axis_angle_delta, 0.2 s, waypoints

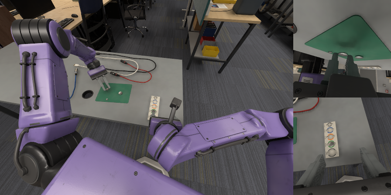R 318 38 121, 65 16 -74, 24 -97 0, 75. L 417 418 37, -36 -61 -70, 84 -53 3, 19. Base. Head 23 54. Camera 117 29 530, 54 23 -81, 39 -92 0

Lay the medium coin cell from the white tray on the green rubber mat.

right position: 0.0 0.0 0.0; rotation: 0.42 0.11 -0.90 0.6
left position: 0.0 0.2 -0.7; rotation: 0.29 -0.05 0.96 1.0; gripper: 1.6
base: 0.1 0.0 0.0
